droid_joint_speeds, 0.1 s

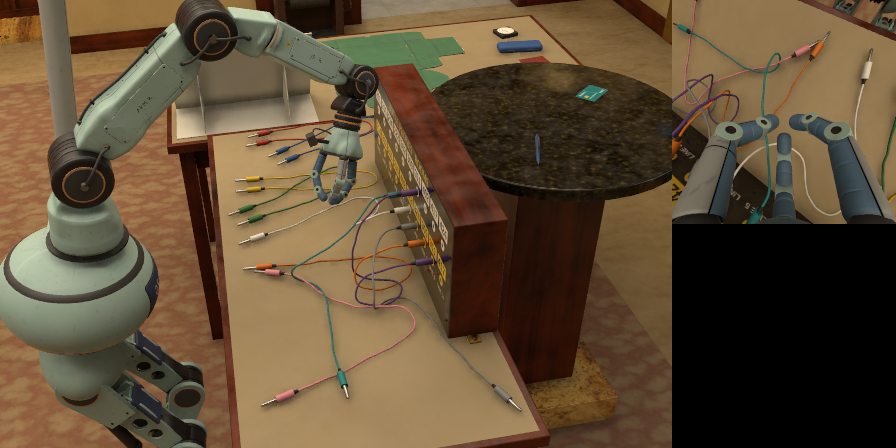R joints -11 36 83 -21 79 -69, 473 8 137, -32 -40 -86, -6 91 -40, 16, tips 0 -16 147, 14 8 146, -14 8 146. Torso joints 278. Base. Camera 280 -1403 1085, 11 80 -58, 98 -17 -4

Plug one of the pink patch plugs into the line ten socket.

[0.34, -0.16, 0.24, 0.46, -0.20, 0.97, 0.89, 0.000, 0.000, 0.000, 0.000, 0.000, 0.000, 0.000, 0.000, 0.000, 0.000, 0.000, 0.000, 0.00]
